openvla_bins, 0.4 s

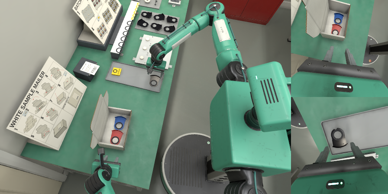R 60 -147 1285, -3 47 88, -96 -25 10, 73. L -156 286 935, 7 -10 99, 99 13 -5, 39. Base. Camera 1143, 2 -47 -88

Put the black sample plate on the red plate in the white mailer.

129 129 134 128 128 128 169 128 128 128 128 128 128 91 128 128 128
